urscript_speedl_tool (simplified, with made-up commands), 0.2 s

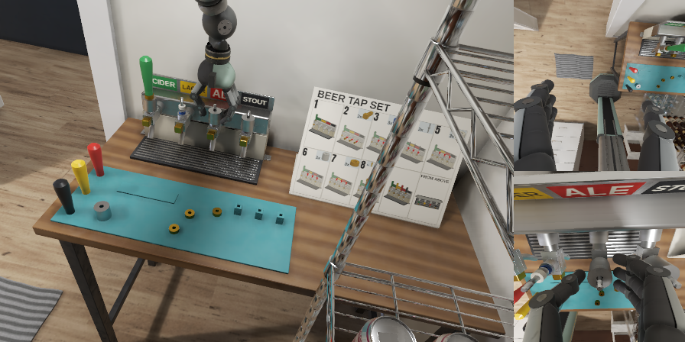R -52 494 779, -1 100 -1, 99 0 -13, 41, tips 0 -30 145, 23 28 146, 0 29 147, -23 29 146. L -573 128 760, 0 100 0, 98 0 -17, 126, tips 0 76 145, 23 -74 147, 0 -74 147, -23 -74 147. Base. Camera 671, 8 66 75, 99 -12 0

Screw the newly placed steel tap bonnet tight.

right: speedl(in_tool([0.001, -0.002, 0.001, 0.00, 0.00, 0.00]), a=5)
right: rq_move(181)
right: set_thumb([0.000, 0.017, 0.000])
right: set_index([0.000, -0.013, 0.000])
right: set_middle([0.000, -0.017, 0.000])
right: set_ring([0.000, -0.015, 0.000])
left: speedl(in_tool([0.000, 0.000, 0.000, 0.00, 0.00, 0.00]), a=5)
left: rq_move(0)
left: set_thumb([0.000, 0.000, 0.000])
left: set_index([0.000, 0.000, 0.000])
left: set_middle([0.000, 0.000, 0.000])
left: set_ring([0.000, 0.000, 0.000])
set_base([0.000, 0.000, 0.00])
